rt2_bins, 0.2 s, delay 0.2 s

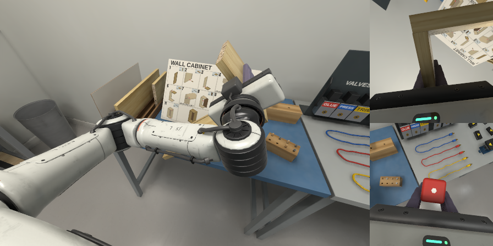R 481 -422 275, 43 -25 -87, -50 -86 0, 42. L 551 5 341, 100 4 0, -3 71 -71, 16. Base. Camera 149 26 502, 70 24 -68, 33 -94 0

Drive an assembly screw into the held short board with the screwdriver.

0 128 128 128 128 128 128 192 128 132 88 164 129 128 255 128 128 128
